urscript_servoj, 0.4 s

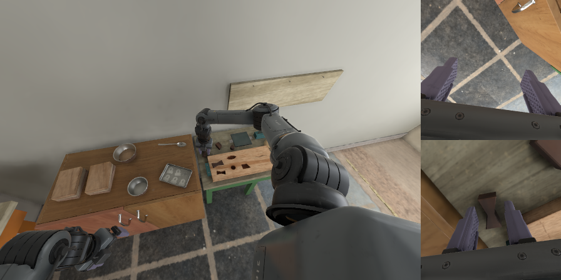R joints 16 67 -33 78 -70 -19 -15, 376 -548 27, 0 0 -100, -98 -18 0, 40. L joints 91 10 -107 79 -70 3 -39, 520 18 177, 3 -5 -100, -32 -95 4, 94. Torso joints 482. Base. Head -72 53. Camera 183 -71 828, 19 -58 -80, -95 -31 0
servoj([0.2838, 1.1648, -0.5757, 1.3688, -1.2267, -0.3301, -0.2661]) # right
rq_move(146) # right
servoj([1.5808, 0.1718, -1.8613, 1.3796, -1.2273, 0.0565, -0.6766]) # left
rq_move(0) # left
set_torso([0.482])
set_base([0.000, 0.000, 0.0000])
set_head([-1.2575, 0.9209])

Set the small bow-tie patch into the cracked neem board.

servoj([0.2827, 1.1637, -0.5766, 1.3676, -1.2232, -0.3311, -0.2673]) # right
rq_move(255) # right
set_base([0.000, 0.000, 0.0002])
set_head([-1.2559, 0.9199])
